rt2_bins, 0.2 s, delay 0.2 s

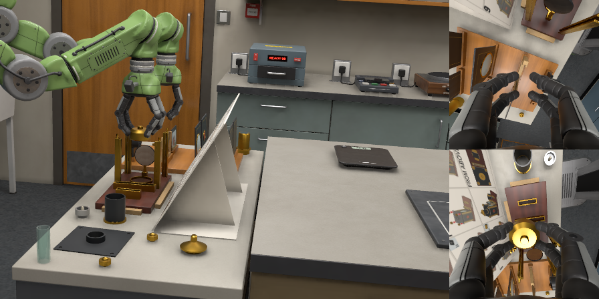R 480 76 186, 0 -1 -100, -99 13 0, 34, tips 19 -24 146, 18 26 146, -18 26 146, -18 -26 146. L 485 373 171, 0 0 -100, -95 -30 0, 17, tips 18 16 147, 18 -16 147, -18 -16 147, -18 15 146. Base. Camera 818 -1436 543, -8 97 -25, 99 9 6

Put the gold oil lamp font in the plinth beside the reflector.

0 125 154 112 127 127 136 215 128 128 128 128 128 128 128 128 128 128 128 128 128 128 128 128 128 128 221 128 128 128 128 128 128 128 128 128 128 128 128 128 128 128
